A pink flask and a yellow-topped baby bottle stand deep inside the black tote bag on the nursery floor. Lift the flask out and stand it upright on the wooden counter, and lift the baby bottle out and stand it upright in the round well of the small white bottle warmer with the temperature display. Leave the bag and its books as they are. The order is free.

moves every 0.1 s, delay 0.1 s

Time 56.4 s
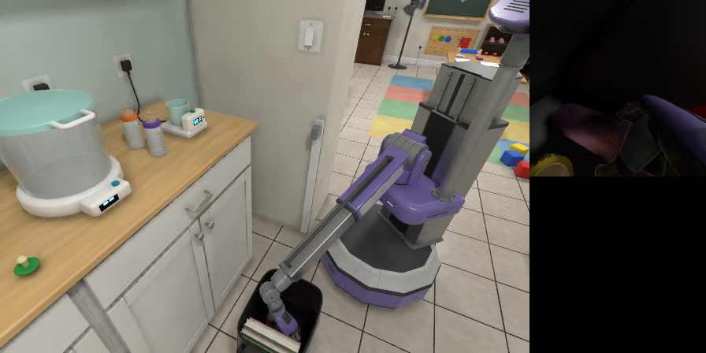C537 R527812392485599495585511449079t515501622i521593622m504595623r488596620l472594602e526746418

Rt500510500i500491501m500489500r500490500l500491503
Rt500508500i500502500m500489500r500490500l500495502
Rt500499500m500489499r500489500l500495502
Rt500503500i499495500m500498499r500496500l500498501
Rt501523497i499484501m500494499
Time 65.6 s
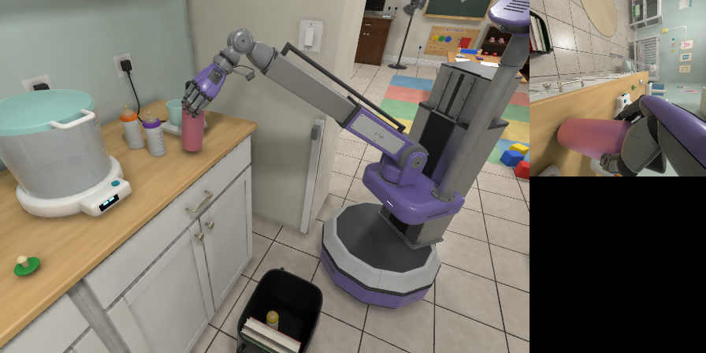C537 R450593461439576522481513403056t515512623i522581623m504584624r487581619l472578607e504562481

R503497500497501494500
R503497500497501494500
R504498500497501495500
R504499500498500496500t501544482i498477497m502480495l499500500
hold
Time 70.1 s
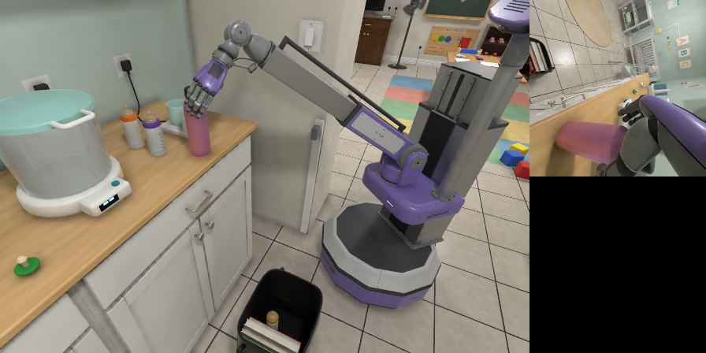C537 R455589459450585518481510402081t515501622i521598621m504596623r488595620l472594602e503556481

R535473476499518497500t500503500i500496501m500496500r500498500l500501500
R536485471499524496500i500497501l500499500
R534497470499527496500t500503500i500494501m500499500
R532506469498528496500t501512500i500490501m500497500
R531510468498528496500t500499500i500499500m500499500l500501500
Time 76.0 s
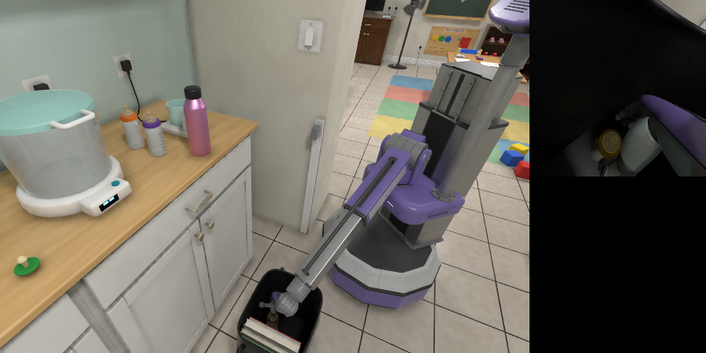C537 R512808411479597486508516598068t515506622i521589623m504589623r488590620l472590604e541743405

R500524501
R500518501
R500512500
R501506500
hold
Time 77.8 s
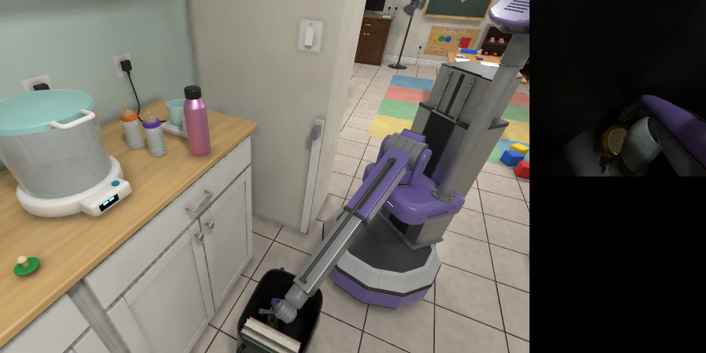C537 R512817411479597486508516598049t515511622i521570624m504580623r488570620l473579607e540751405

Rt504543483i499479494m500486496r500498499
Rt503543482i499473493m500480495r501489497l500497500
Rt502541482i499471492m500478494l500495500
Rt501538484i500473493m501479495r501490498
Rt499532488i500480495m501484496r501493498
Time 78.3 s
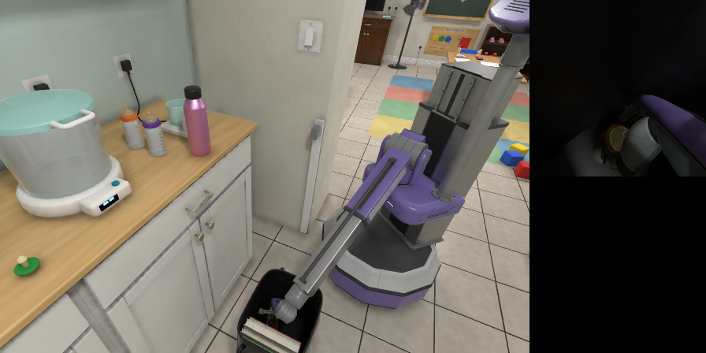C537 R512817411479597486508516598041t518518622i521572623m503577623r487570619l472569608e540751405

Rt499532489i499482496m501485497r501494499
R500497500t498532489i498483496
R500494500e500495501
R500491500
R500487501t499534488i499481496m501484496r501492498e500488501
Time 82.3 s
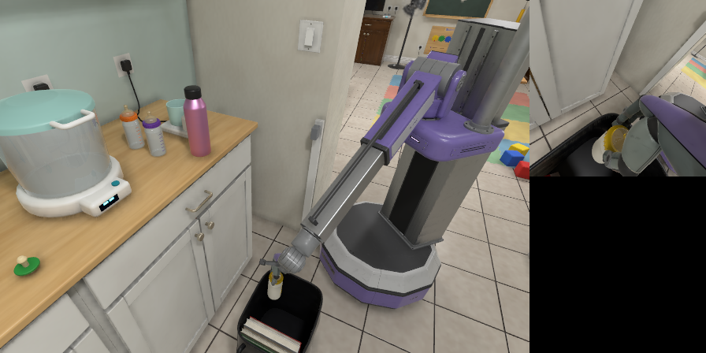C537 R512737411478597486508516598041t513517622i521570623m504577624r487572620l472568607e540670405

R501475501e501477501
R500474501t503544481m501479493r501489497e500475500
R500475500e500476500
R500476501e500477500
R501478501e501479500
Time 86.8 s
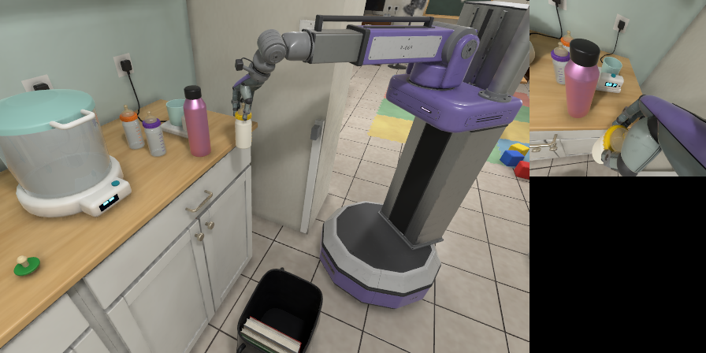C537 R481596465490597476445514582041t516517622i521570623m504576623r488570620l472568607e528545464

R464457536501490502500
R460461535500490501500t501544481
R455467535500490501500
R451472534500490501500
R447481533500491501500
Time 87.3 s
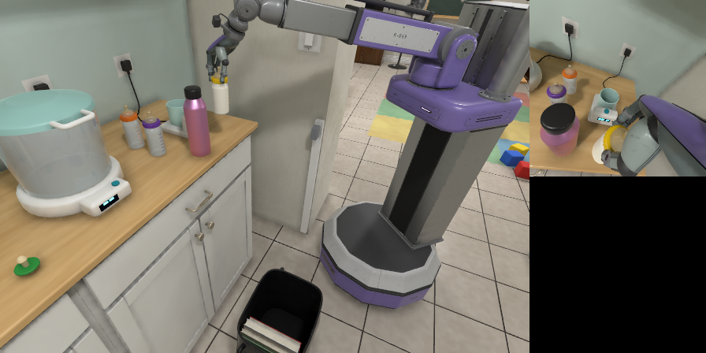C537 R458574485494597475429513569041t516517622i521570623m504576623r488570620l472568607e505525486

R446489531500492501500
R449498527500493502500
R456503523500495502500
R465506518500496501500
R472506515500497501500
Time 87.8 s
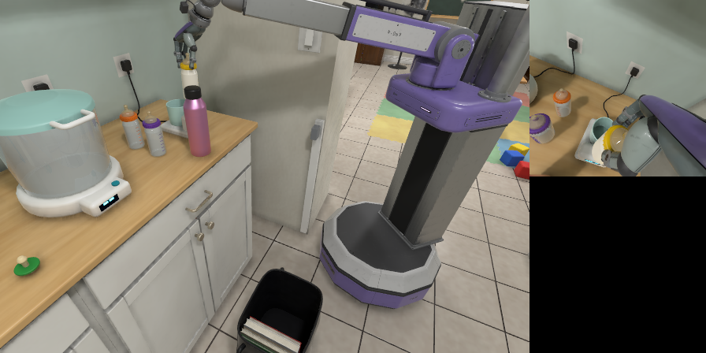C537 R431571499496597475420512559041t516517622i521570623m504576623r488570620l472568607e481524500

R480505509500498501500
R487503507
R494501503
R499500501
hold
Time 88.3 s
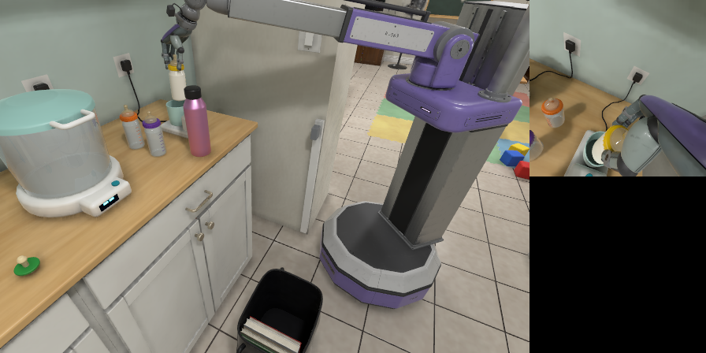C537 R423573503497597475419512557041t516517622i521570623m504576623r488570620l472568607e475526503

hold
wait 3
R502498500
hold
Rt500544482
hold
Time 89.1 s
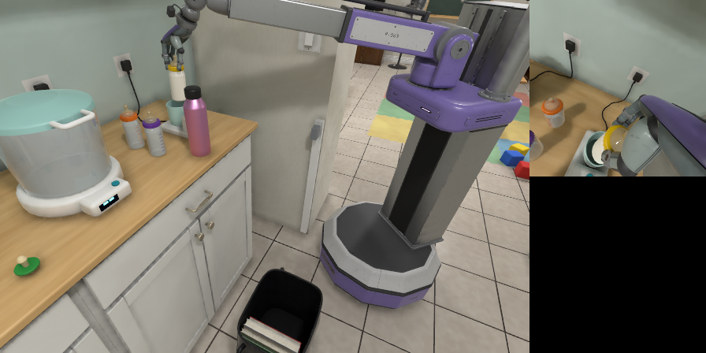C537 R423574503496597475419512557041t516517622i521570623m504576623r488570620l472568607e475526503

hold
R499504501
R497510502
R497516502
R499518501
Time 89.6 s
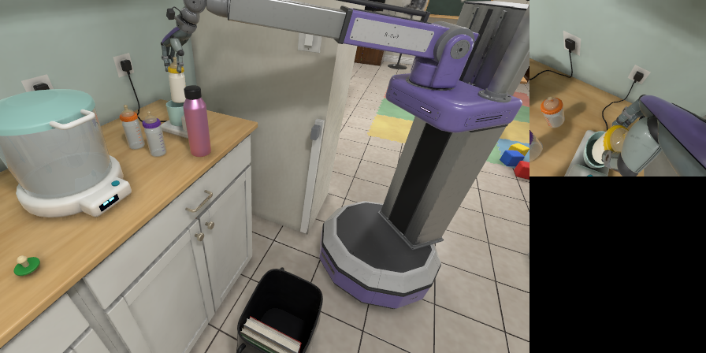C537 R422577503496597475419512557041t515517622i521570623m504576623r488570620l472568607e474530503

R500520500
R500521500
R500520500
R501520501
R501515501
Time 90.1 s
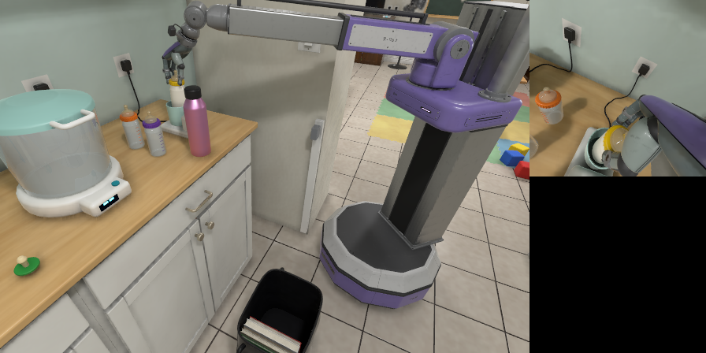C537 R422588503497597475419512557041t515517622i521570623m504576623r488570620l472568607e473540503

R501510501
R501505500
hold
hold
hold
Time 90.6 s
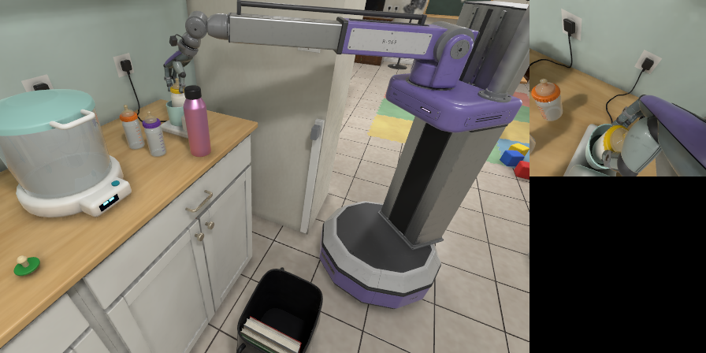C537 R422593503496597475419512557041t515517622i521570623m504576623r488570620l472568607e473543503

R501499501
R501502501
R501504500
R501504500
R501504500
R501504501
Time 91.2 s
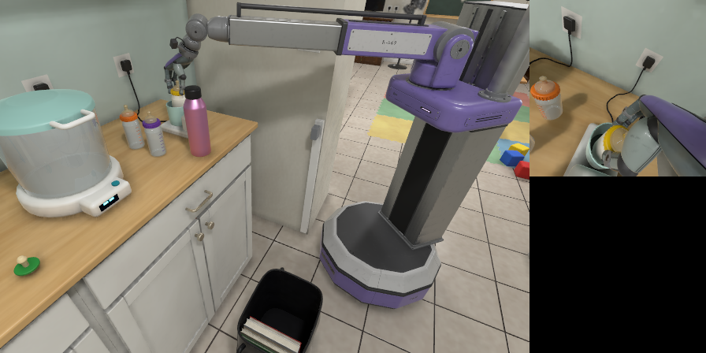C537 R421595503496597475419512557041t515517622i521570623m504576623r488570620l472568607e473545503

R501498500
hold
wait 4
R501499501t500534490i499482496m501484495r501493498
Rt500513498i499494499m500494499r500498500
Rt500500499i500501500m500501500r500501500
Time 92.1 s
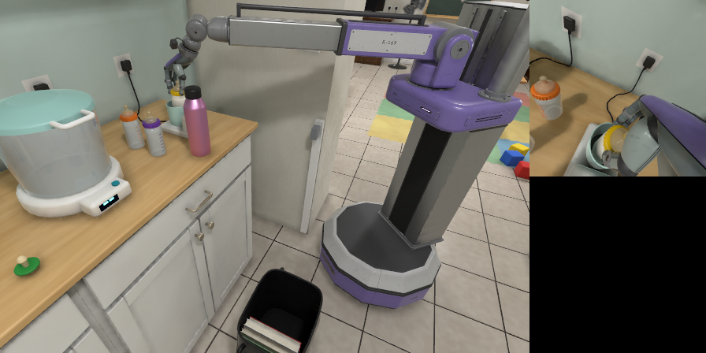C537 R421595503496597475419512557041t515516622i521570623m504576623r488570620l472568607e473545503

Rt500500499l500501500
Ri500501500m500501500r500501500l500502500
Rt500499500i500501500m500501500r500501500
Rt500498500i500503500m500503500r500503500l500504500
Rt500495500i500508500m500507500r501508500l500508500
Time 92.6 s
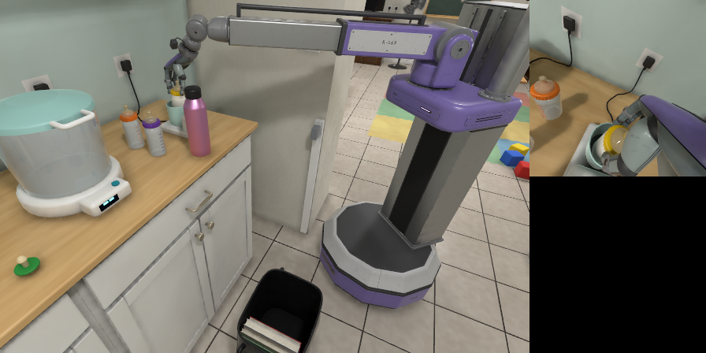C537 R421595503496597475419512557048t515514622i521573623m504579623r487573620l472570607e473545503

Rt500495500i500511500m500509500r501512499l501511499
Rt500495500i500511500m500510500r500512499l500515497
Rt500494500i500510499m500510500r500511500l500513497
Rt500493500i500510499m500510500r500510500l500509497
Rm500506500r500507500l500508497
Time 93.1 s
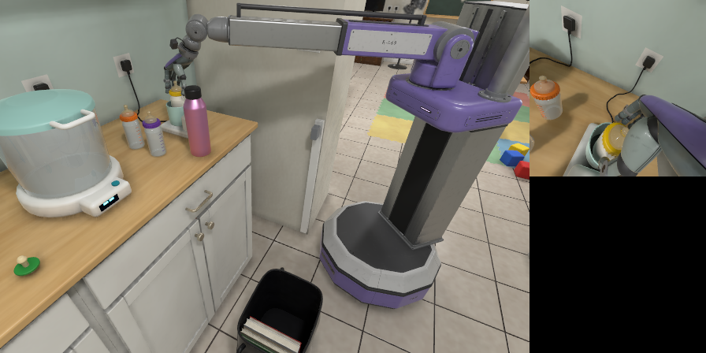C537 R421595503496597475419512557069t515506622i522587623m504592623r488588619l472587605e473545503

Rl500505498
R501497500m500499500
R501490500m500498500
R502481500m500497500
R504469501
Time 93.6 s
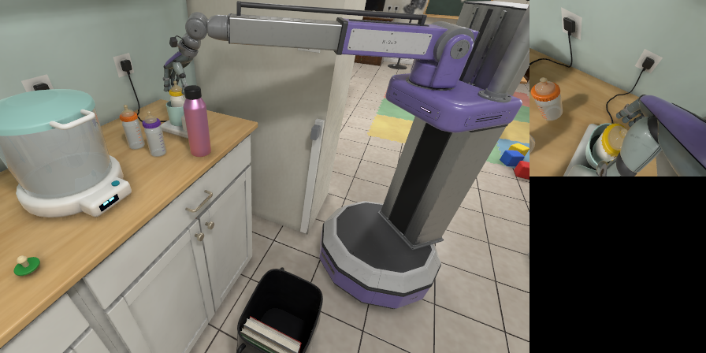C537 R422593503496597475419512557077t515502622i522593622m504595623r488593619l472593603e473544503

R509460501
R521456500
R534459500
R543468500
R547477501
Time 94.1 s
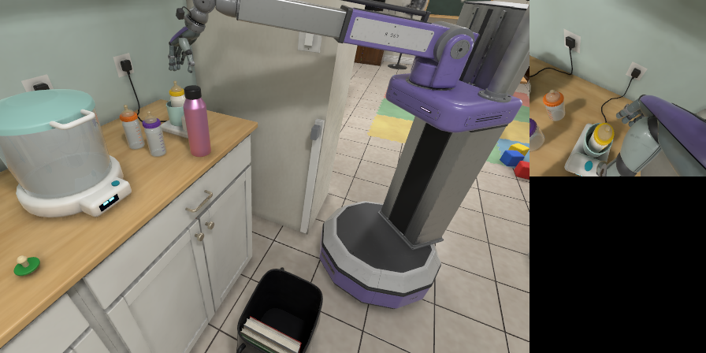C537 R434572503496597475419511557076t515502622i522593622m504593623r488593619l472593603e486525503

R543487500
R536491500
R526495500
R518497501
R509499501
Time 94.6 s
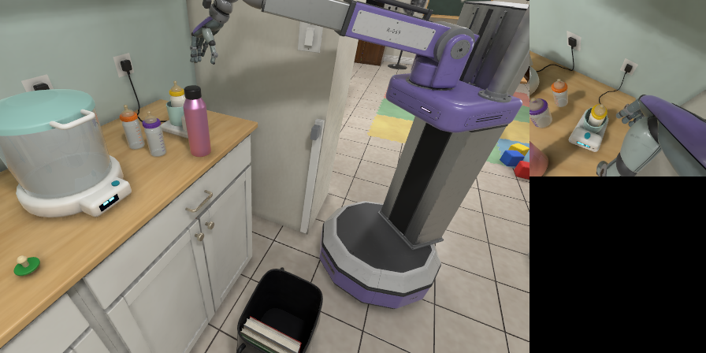C537 R451568503496597475419512557076t515502622i522593622m504593623r488593619l472593603e502522503

R504499501
hold
hold
hold
hold
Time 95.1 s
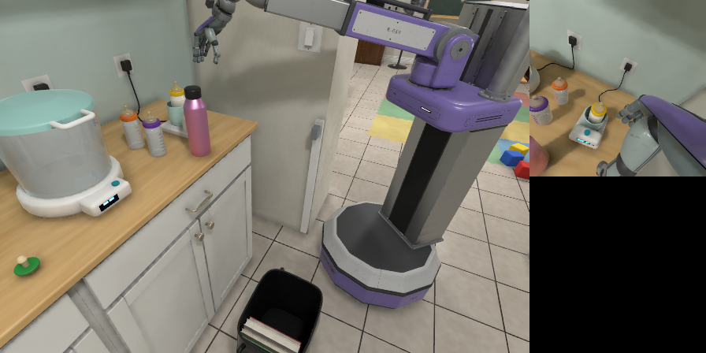C537 R452568503496597475419512557076t515502622i522593622m504593623r488593619l472593603e503522503

hold
hold
hold
hold
hold
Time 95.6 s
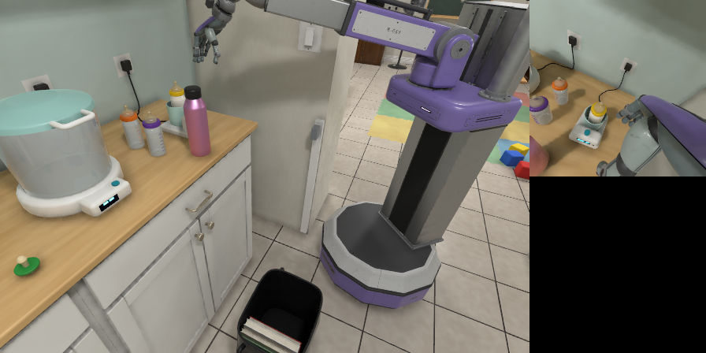C537 R451568503496597475419512557076t515502622i522593622m504593623r488593619l472593603e503522503

done
